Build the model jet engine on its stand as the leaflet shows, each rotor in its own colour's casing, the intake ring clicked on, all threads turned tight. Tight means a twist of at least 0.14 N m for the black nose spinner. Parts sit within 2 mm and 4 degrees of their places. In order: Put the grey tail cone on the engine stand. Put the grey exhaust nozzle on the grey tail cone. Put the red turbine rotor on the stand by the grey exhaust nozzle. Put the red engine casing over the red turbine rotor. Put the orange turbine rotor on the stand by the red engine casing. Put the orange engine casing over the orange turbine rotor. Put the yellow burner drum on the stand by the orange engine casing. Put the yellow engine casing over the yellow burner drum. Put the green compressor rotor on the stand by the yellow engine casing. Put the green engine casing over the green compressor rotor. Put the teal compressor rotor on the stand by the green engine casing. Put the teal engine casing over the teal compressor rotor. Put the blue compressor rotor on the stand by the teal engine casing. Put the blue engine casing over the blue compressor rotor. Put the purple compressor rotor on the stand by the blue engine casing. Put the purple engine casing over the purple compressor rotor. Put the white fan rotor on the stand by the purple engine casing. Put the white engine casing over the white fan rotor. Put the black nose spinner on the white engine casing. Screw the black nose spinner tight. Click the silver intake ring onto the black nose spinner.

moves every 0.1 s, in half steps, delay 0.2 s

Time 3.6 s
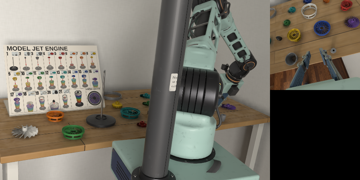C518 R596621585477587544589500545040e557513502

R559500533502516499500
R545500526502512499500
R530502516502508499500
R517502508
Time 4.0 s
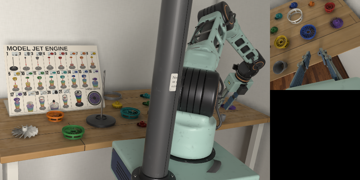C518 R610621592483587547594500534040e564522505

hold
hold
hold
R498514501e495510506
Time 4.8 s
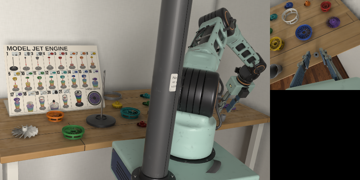C518 R613625594484587548595500532040e566527506

R500524500
R500512500
R500502500
hold
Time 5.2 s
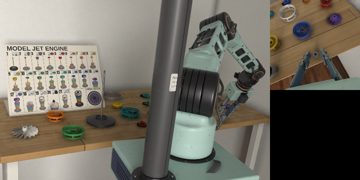C518 R613631594484586548595500531040e567530507

R500500500498500501460
hold
hold
hold
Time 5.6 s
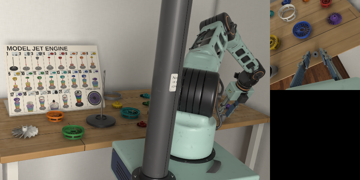C518 R613631594484587547595500531037e568530507

hold
hold
hold
hold
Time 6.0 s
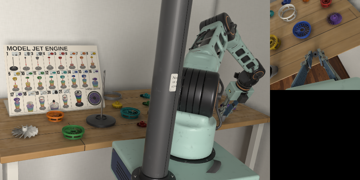C518 R613631594484587547595500531023e568530507

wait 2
R496476499
R489452497500498500500
R471432492500490500500
R449428488500482500500
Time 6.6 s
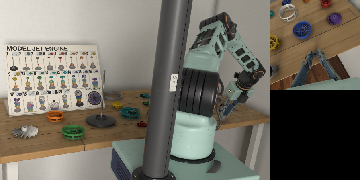C518 R613629594484587547595500531022e567529507

R419432480500472500500e456440484
R395444474498464501500
R381452472498462501500
R379452471498460501500
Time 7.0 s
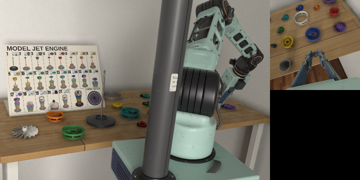C518 R602614591479586546590499543022e560516503

R380452468498458501500
R381454470498458501500e453460476
R379454471498460501500
R379452471498460501500
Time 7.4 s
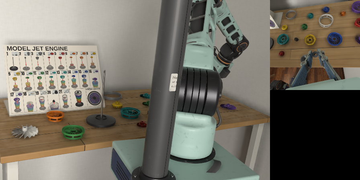C518 R576603584467587537574499568022e550504497

R381452470498460501500
R383454471498460501500
R379454471498458501500e460480478
R381452470498458501500e458482479
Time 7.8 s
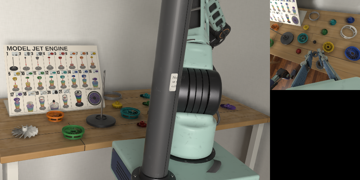C518 R550593578458587526550499586022e540495491

R383454469498460501500e465484479
R383452471500462500500e467488480
R381452470500460500500e466492485
R383454469498460501500e468496491
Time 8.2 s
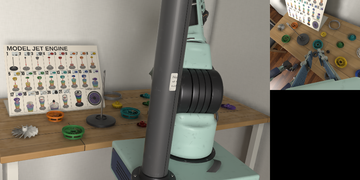C518 R524582571452587511521500598022e531490485

R383454471499460502500e467502495
R385456471501462502500
R397464474500466500500
R410472478498470501500
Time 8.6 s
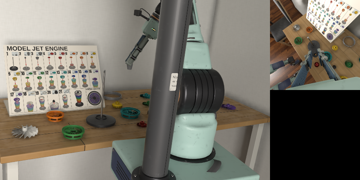C518 R498572565452587496491500600022e524489482

R439494484499480502500
R464508490501488502500
R484512496501494502500
R496508499
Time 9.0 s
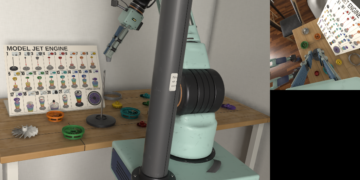C518 R479566560454588486470500596022e518492483

R500504500
R502502499
hold
hold
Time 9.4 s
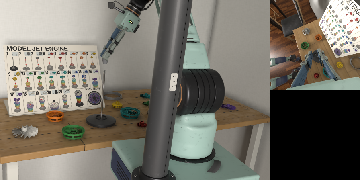C518 R476568559454587484467500594022e517492484

hold
R500514500
R500528500
R500528500
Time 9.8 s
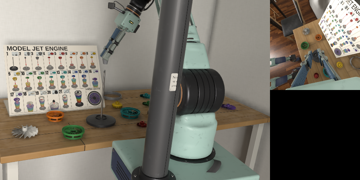C518 R476568559454587484467499594022e517492484

R500520500
R500516500
R500512500
hold
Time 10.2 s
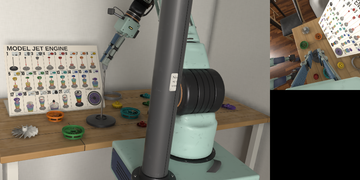C518 R476574559454587484467500594022e517493485

R500502500
hold
hold
R500524500
R500550500
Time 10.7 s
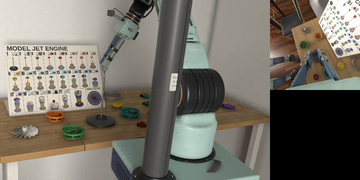C518 R476575559454587484467500594022e517493485

R501570502e488520516
R501578502
R500588500
R502588499
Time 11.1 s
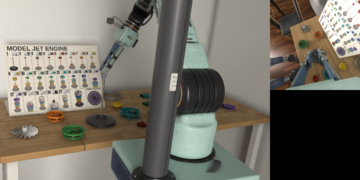C518 R476584559453587484467500594022e516496487

R500586500
R500584500
R500586500e489538526
R500580500e488538524
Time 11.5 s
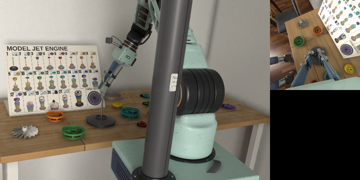C518 R476604559453587484467500594022e514502492

R500568500
R502550499
R502532499
R500520500
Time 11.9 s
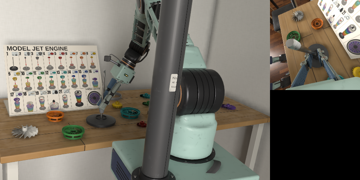C518 R476621559454587484467500594022e513510498

hold
R501502502500500500517
hold
hold
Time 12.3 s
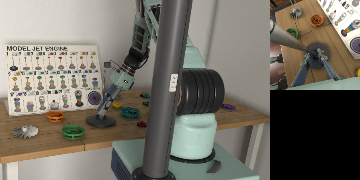C518 R476626559453587484467500594022e513513500

hold
hold
hold
hold
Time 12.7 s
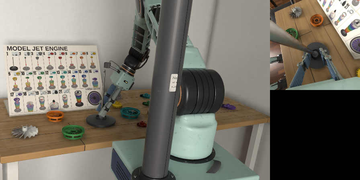C518 R476626559454587484467500594040e513513500

hold
R511482503
R529464506500502500536
R551454510500506500500
R570460513498510501500
R588472516498514501500e535482498
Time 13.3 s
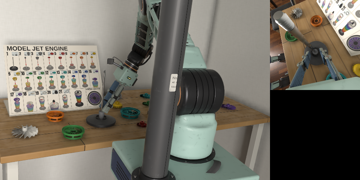C518 R481621560453587485468499595044e514511499

R598490513500518500500
R597500511500520500500
R599504513500522500500
R602506514500522500500
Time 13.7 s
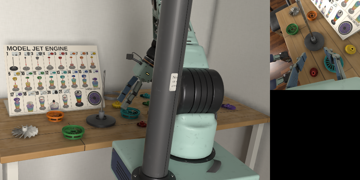C518 R500616563452587490480500598076e522506498

R601506512500520500500e540504509
R599506511498520501500
R601506512500522500500
R601508512500522500500
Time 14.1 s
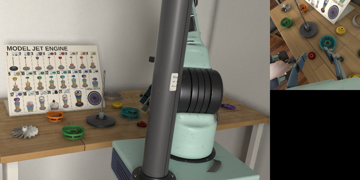C518 R522617566450587498496500600076e532505499

R599506511500520500500
R601506512500522500500e542516507
R599506513500522500500
R591508511499520498500
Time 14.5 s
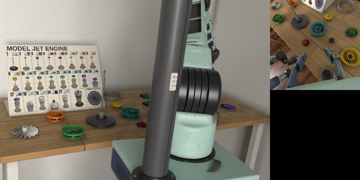C518 R542619568450587505510500599076e543508501

R582504510500518500500
R562504507500514500500
R541504505502508499500
R518502503
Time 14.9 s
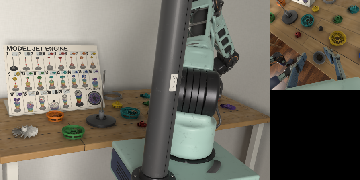C518 R564620570451586513527501596076e553512502

hold
hold
hold
R497512503
R495524504
